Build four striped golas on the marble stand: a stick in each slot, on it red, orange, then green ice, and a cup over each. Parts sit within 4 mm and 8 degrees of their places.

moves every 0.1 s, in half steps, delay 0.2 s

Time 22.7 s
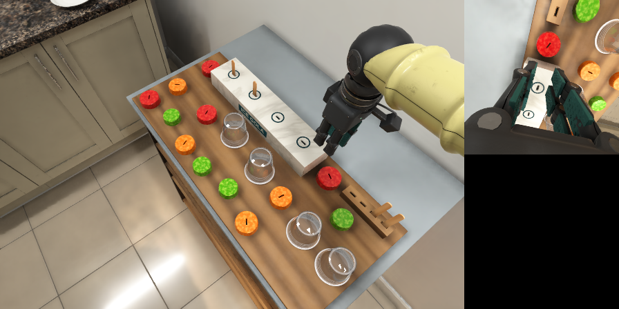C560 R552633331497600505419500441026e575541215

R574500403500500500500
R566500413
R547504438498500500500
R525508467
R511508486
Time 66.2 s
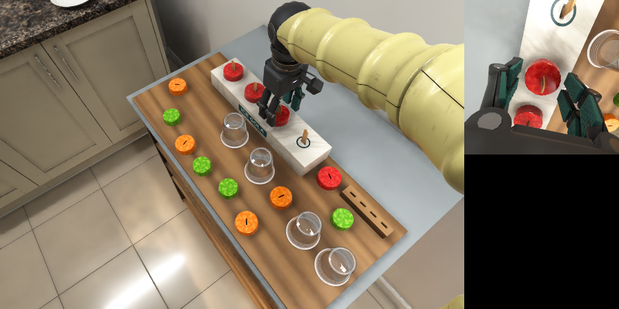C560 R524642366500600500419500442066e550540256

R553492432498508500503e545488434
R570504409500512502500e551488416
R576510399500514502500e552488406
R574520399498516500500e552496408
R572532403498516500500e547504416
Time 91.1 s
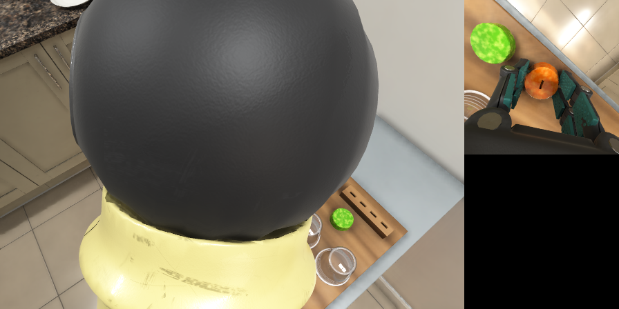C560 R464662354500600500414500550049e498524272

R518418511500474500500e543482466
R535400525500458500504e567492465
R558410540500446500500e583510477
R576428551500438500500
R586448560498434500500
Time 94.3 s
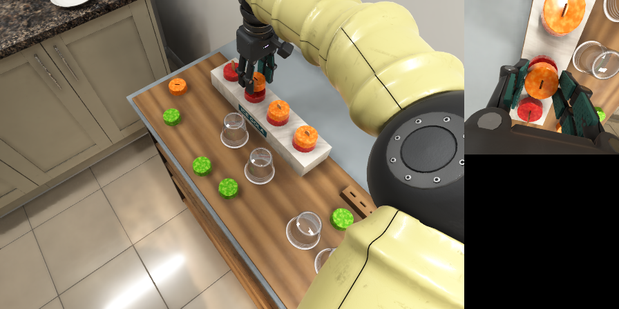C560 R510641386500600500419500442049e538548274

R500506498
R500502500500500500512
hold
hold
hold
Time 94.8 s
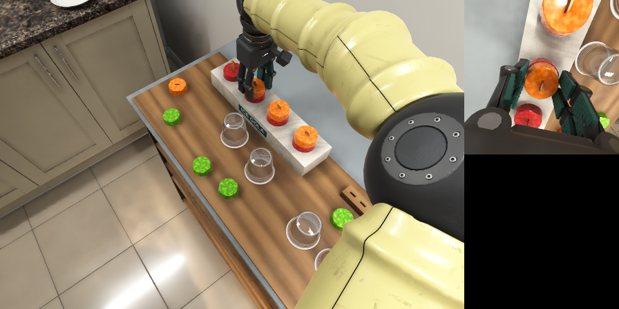C560 R510644386500600500419500442053e538549275

R500494500
R500472500
R496450500e498486490
R476446507500494500500
R451460516500486500504
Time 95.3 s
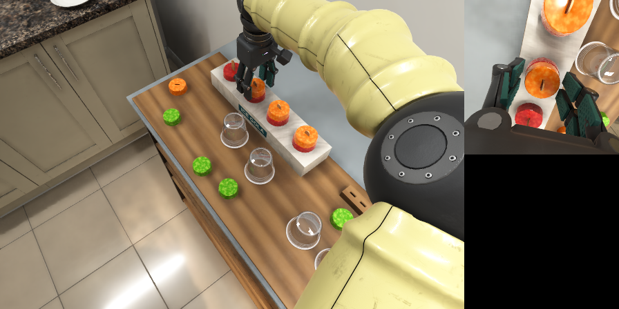C560 R510640386500600500419500442061e538547274

R415482531500472500500
R388500540500458500500e446520550
R376510543500448500500e440532558
R374516543500444500500e436536559
R374526543500444500500e432544559
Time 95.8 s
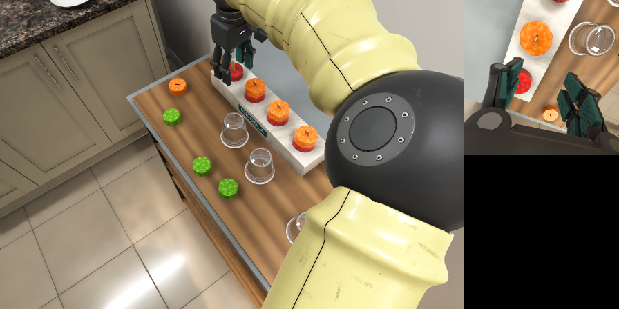C560 R490634393500600500436500423065e525550283

R382540541500446500500e432550557
R394564536502450500500e438558554
R415578529502458500500
R449572516502472502500
R482554507502486502500
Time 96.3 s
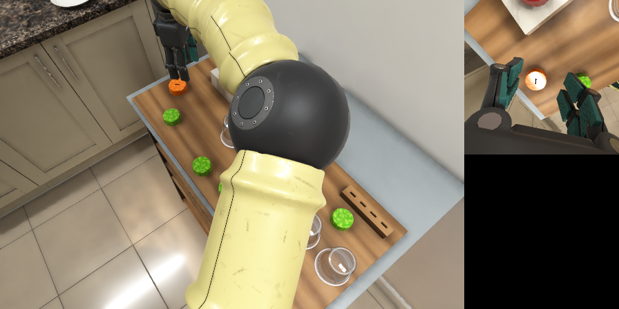C560 R458646403500600499482500402065e507564298

R500530500
hold
hold
hold
hold
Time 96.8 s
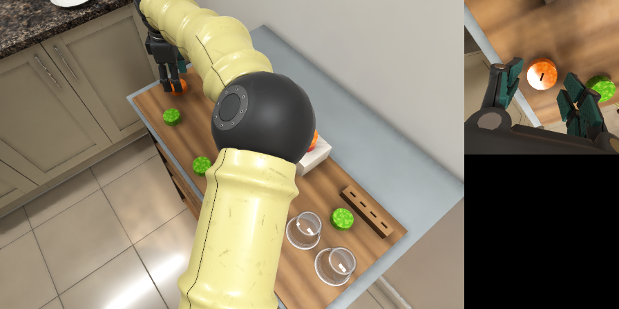C560 R454655405500600500491500400065e506568300

R502500500
R502512500
R502532500500502498500
R502538500
R500528500
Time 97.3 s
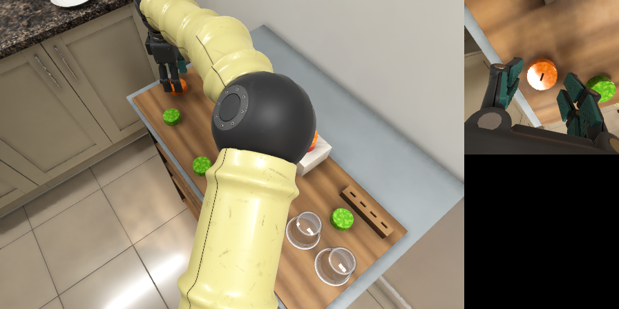C560 R454657405500600500491500400065e506569301

R500512498
hold
R498500500500500500478
hold
hold
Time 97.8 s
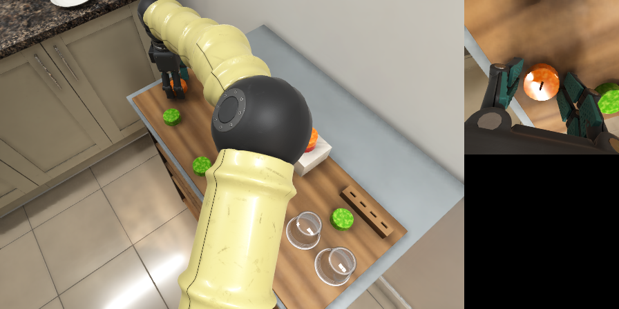C560 R455662405500600500490500400065e506571301

hold
R500486500500502500500e506500498
R500462500500504500500
R508432500500514500492
R520402499500530500500
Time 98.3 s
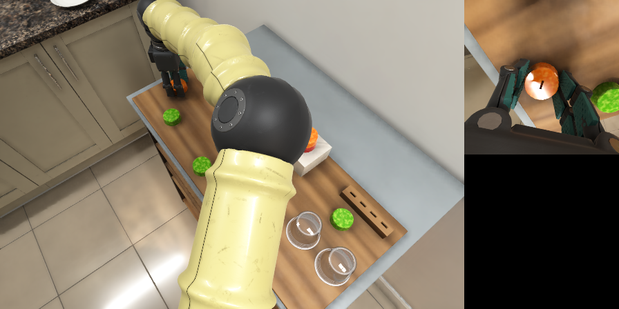C560 R454660405500600500489500401049e507570301

R544394498500546500500
R572402501500556500504e523454471
R596426500500560500500
R610454500498560500500
R614476499500554500500
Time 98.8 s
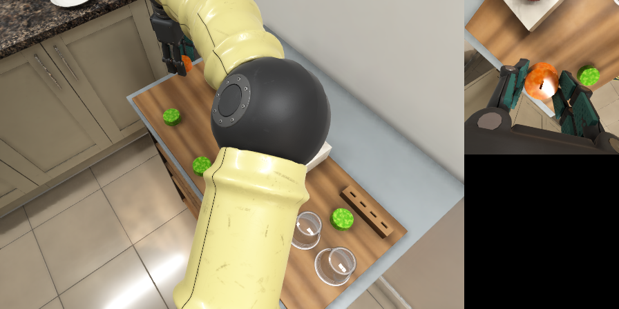C560 R467635405500600501453501412049e511557293

R612492501500546500500e547498480
R592508500500534500500
R556522500500518500500
R524522499500508498500
hold
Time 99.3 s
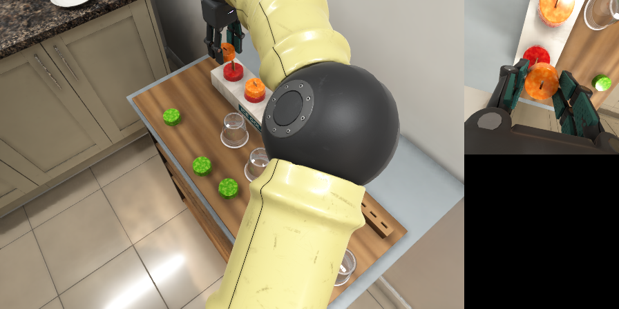C560 R495633405499600500421499439049e521556289

hold
hold
hold
hold
R498500500
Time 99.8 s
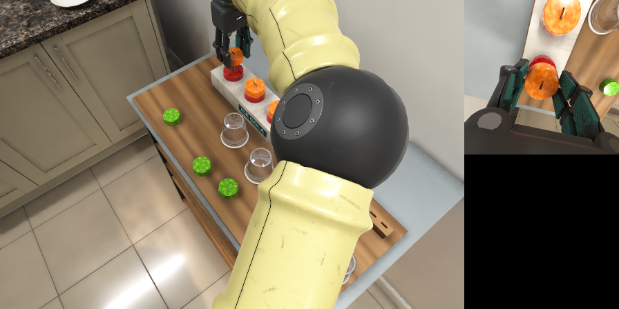C560 R496635405500600500419500441049e522556289

R496500500
hold
hold
R500498498
hold
hold
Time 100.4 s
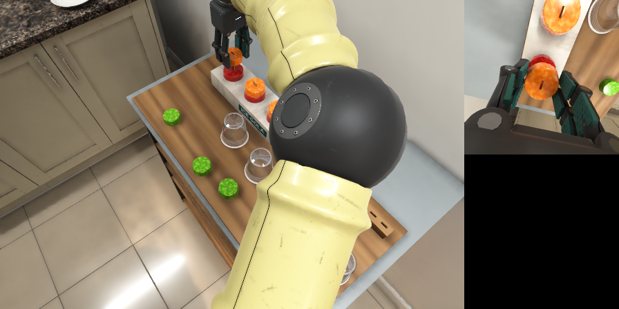C560 R496635405500600500419500441049e521556289

R500504500500502500500
R500508500
R500510500500502500500
R500510500
R500510500
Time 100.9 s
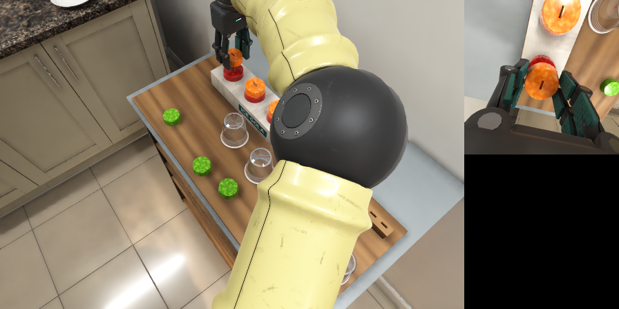C560 R496636405500600500419500442049e521556289

R500508500
R500504500
hold
R498500500
hold
R500502500
R500516500
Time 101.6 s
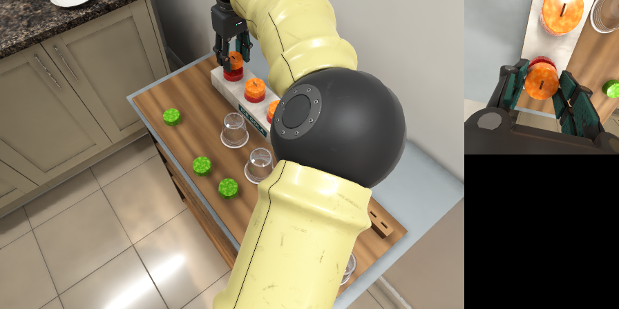C560 R496638405500600500418500442049e522557290

R500532500
R498530500
R498518498
R500506498
R500502500500500500512
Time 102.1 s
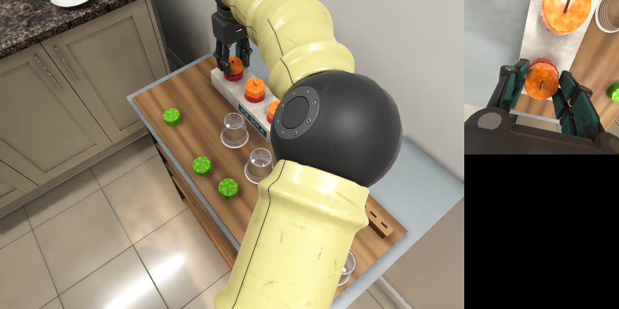C560 R496644405500600500418500442049e522559290

hold
hold
R500498498
R500494498
R500474500e502494496
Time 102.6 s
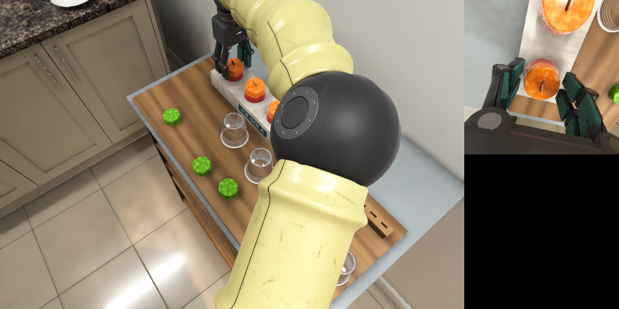C560 R496644405500600500418500442061e522559291

R496454500e498486492
R484448489e496476488
R467458479
R438476461
R412494444
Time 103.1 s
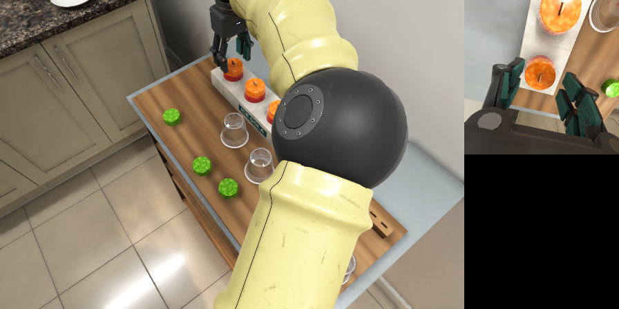C560 R494635403500600500418500442061e521554288

R399506436
R399514434e481460481
R399530434e481470487
R404542440e474480495
R420562449e474496507
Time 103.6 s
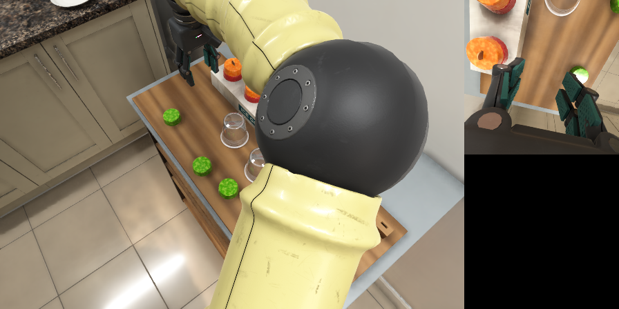C560 R469636387500600500418501442061e516542282

R438578461e479510515
R465572479
R486554491
R496524498
hold
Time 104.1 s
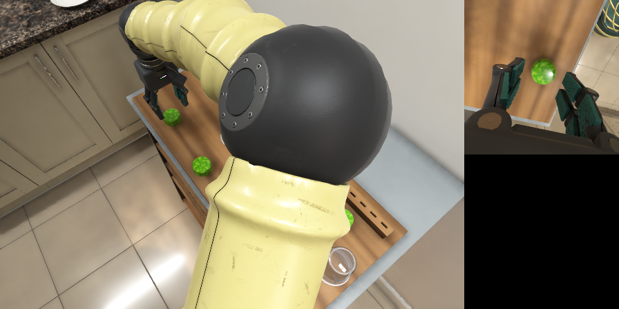C560 R453653377501600500418500442061e510543285

R500500500
hold
hold
hold
R500520500
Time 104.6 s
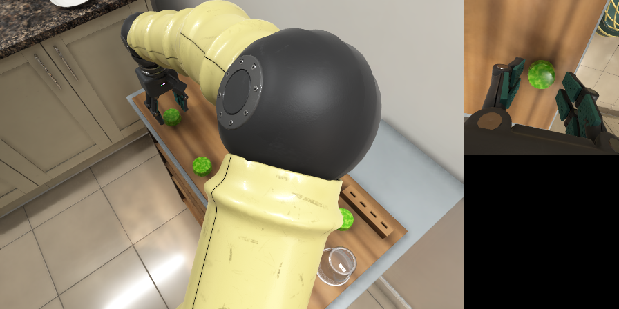C560 R453655377500600500418500442061e510544286

R500540500
R500536500
R502518500
R500506498
R498502498502500500480
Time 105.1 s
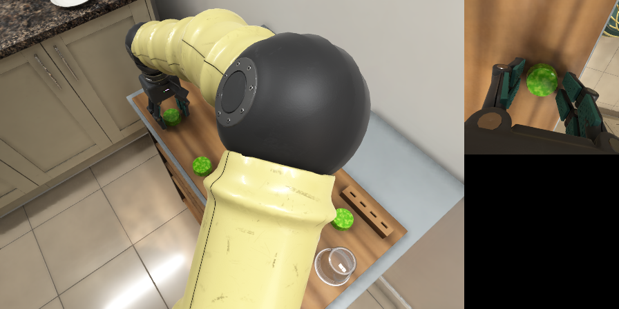C560 R453662377500600499418500442061e510547288

hold
R498498500
hold
R500496502
R500476502500498500492e506496494
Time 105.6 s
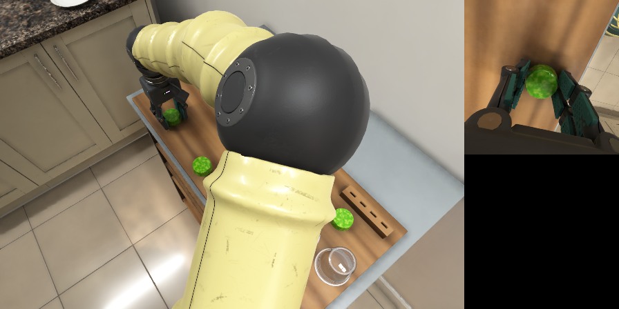C560 R453662377500600500418500442047e509546288

R502452502500492500500e512488488
R514424507498480500500e521484481
R529406517498468500500e529486479
R551410532500456500500e539500484
R568422543500448500500e544516492
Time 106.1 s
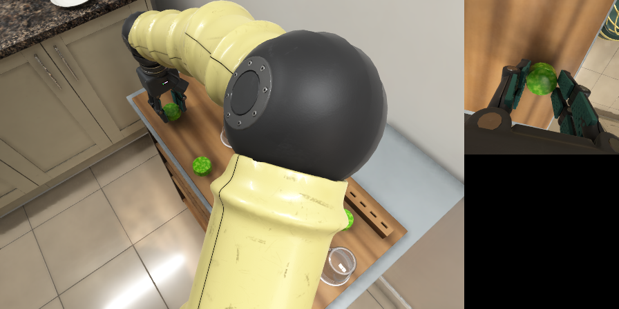C560 R455650378500600500425500434045e514543284

R582444551498446500500e544534504
R592460560500444500500e540542512
R597474564500442500500e533548515
R600486562500448498500e527552519
R592496558500456498500
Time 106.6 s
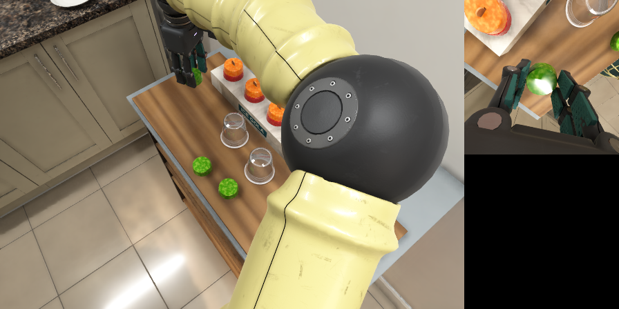C560 R476632392499600500467500406045e525552285

R580506551500466498500
R553518534502478498500
R525524517502490498500
R508518504
R498506502500498500500
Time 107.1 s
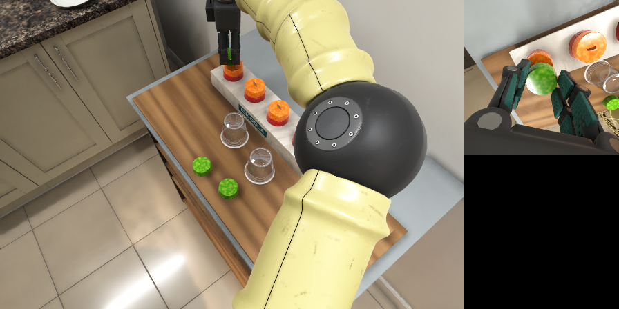C560 R496633404500600500499500400045e528563289

hold
hold
hold
R500502500
R500504500502502500500
R500504500502510500500
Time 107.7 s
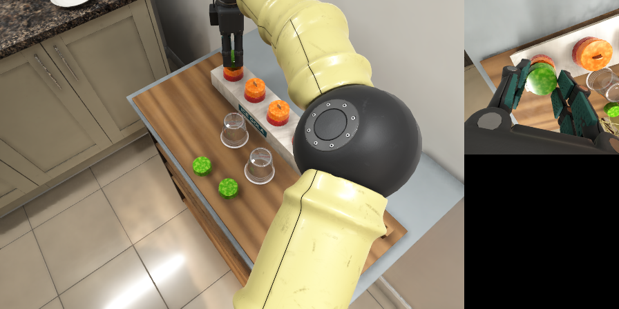C560 R496635405500600500500500400045e528563290

R500502498500518500500
R498502500500528500500
R498504500500538500500
R500504500500542500500
R500504500500542500500
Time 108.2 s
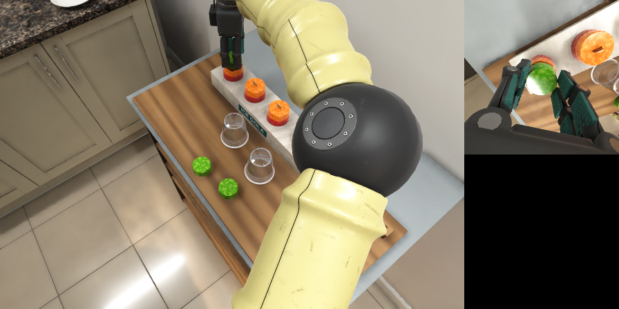C560 R496636405500600500479500402045e527562289

R500502500500540500500
R500502500500542500500
R500504500500542500500
R500500500500498500500
hold
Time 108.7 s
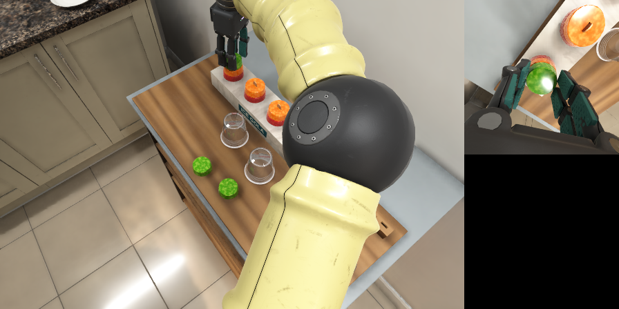C560 R496637405499600500443499418045e524559290

hold
hold
hold
R498498500500486500500
R498500500500474500500
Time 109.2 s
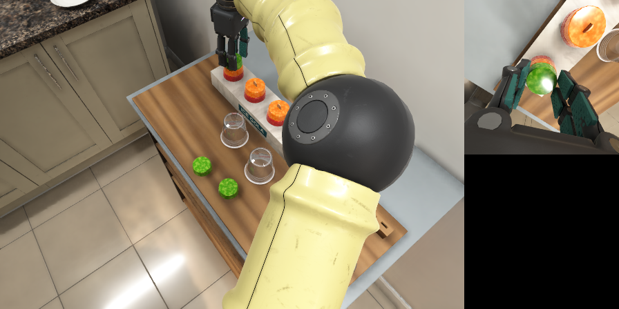C560 R496637405500600500450500414045e524559289

R500504500500480500500
R500506500500492498513
R500504500
R500504500500500500500
R500500500
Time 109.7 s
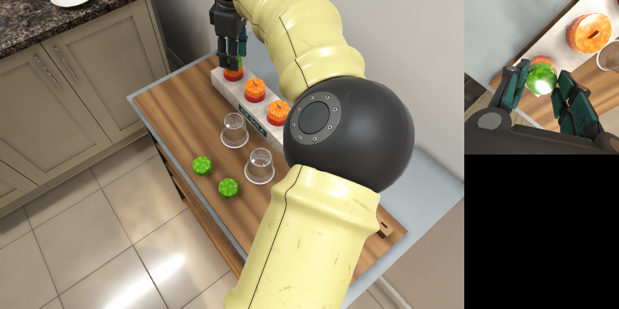C560 R496637405500600500462500408057e525560290

R500496500
R498480498
R496466492e504486490
R489472466500500500503e519472475
R481490433500500500504e534456455
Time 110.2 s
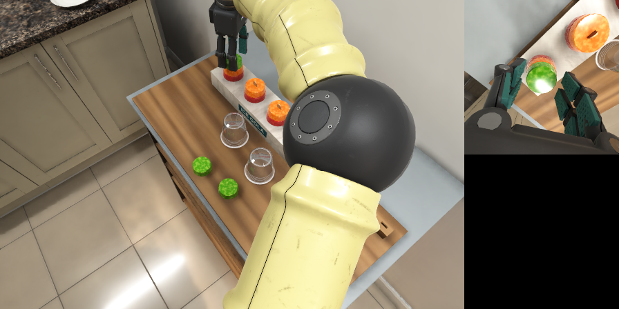C560 R496634404500600500462500408058e525559289

R470498407e540444442
R464498390e543440432
R461502382e541442430
R461506378e535448431
R461512380e531454437
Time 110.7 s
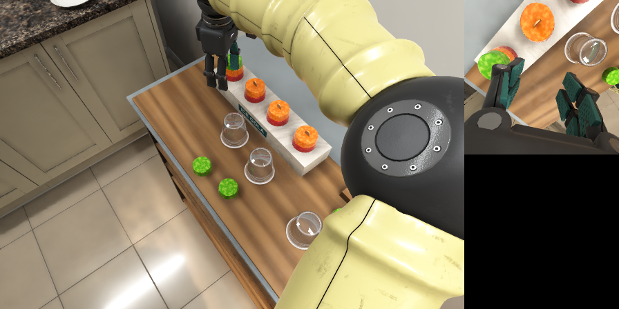C560 R488633379501600501462501408062e535544273

R461518382e524460443
R463530384e520466449
R464544390e516478461
R472562411e511492480
R477578431e506504500
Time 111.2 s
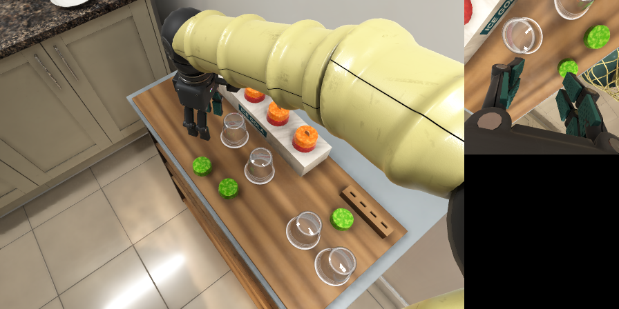C560 R478640348501600501462501408062e541533258

R486570459
R495550486
R498526496
hold
hold
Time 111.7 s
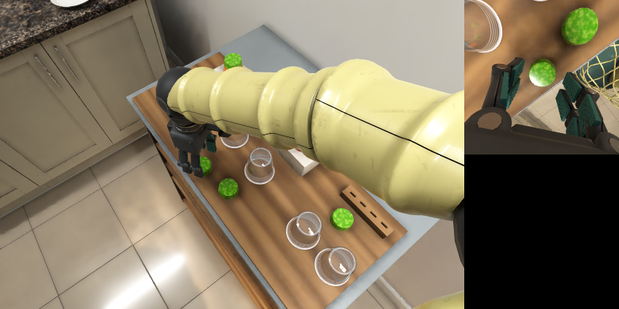C560 R475655338500600500461500408062e541535259

hold
R500522500
R502540500
R502536500
R500518500
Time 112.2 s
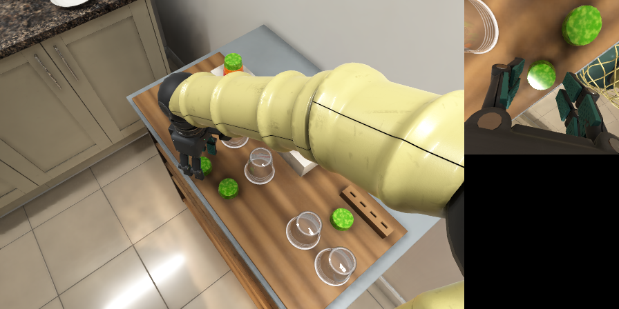C560 R475660338500600500462500408062e541536261

R498506500
R500502500500500500479
hold
hold
hold
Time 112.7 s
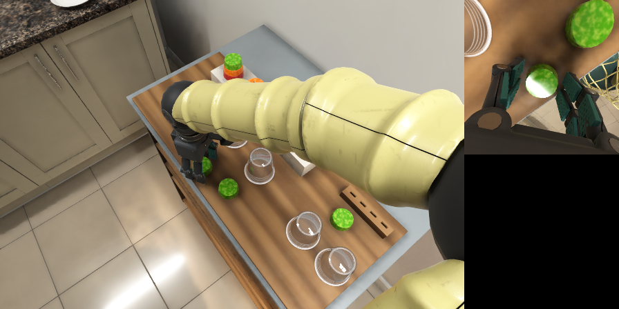C560 R475662338500600500462500408046e541537263

R498496500
R500476500500498500493e508496488
R504448502e513488475
R518420511500492500500e520484463
R533404519500486500500e528486457
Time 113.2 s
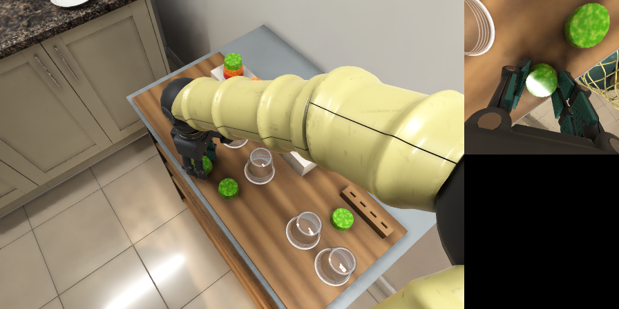C560 R476657338500600500462500407046e542536260

R557408534500482500500e538498461
R578424547500480500500e541512472
R594446556498478500500e539524486
R602464560498476500500e536532495
R604476562500476498500e532536501
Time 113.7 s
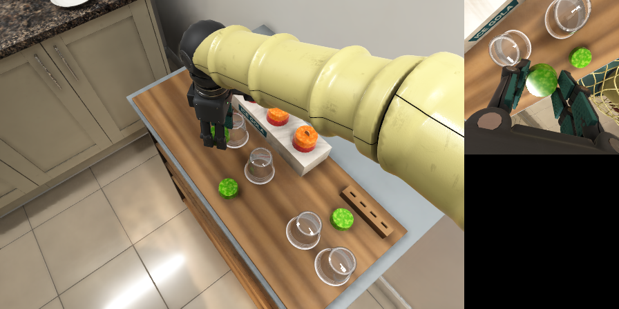C560 R493635348499600500479500402046e552537251

R606486562502478498500e528538507
R602494558502482498500e523538513
R590502554500486498500e517536517
R561516536500492498500
R529526519500496498500
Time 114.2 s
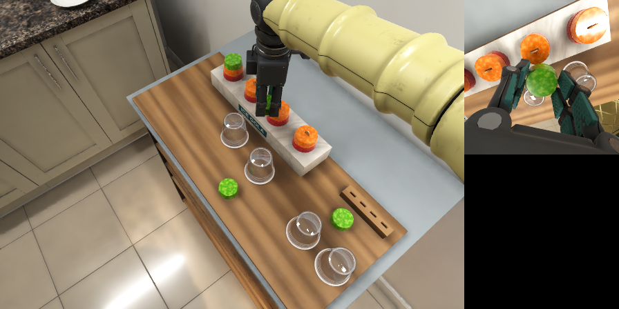C560 R520631364499600500497500400046e559547253

R508518506502498498500
hold
R500500500
hold
hold
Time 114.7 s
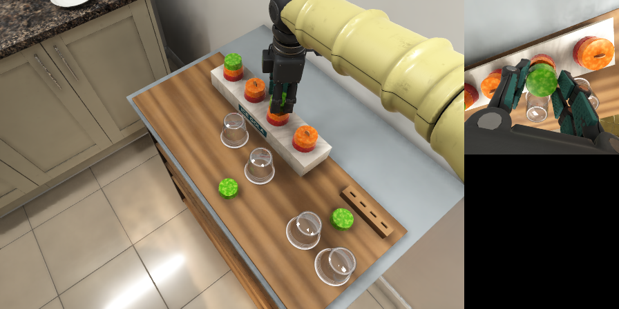C560 R524634367500600500499500400046e560550255

hold
R498504500
R498514500
R500516500500504500500
R500510500500512500500
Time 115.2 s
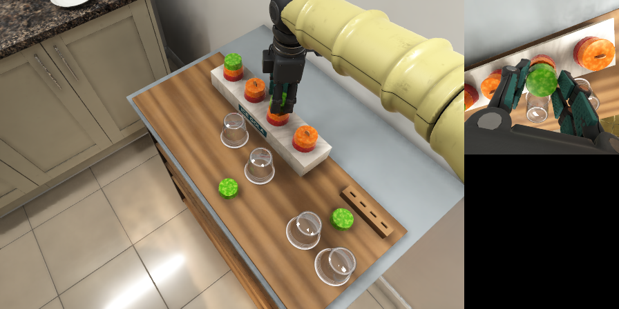C560 R524636367500600500499500400046e560550255

R500508500500524500500
R500506500498534500500
R500504500498534500500
R500504500500526500500
R500504500500518500500
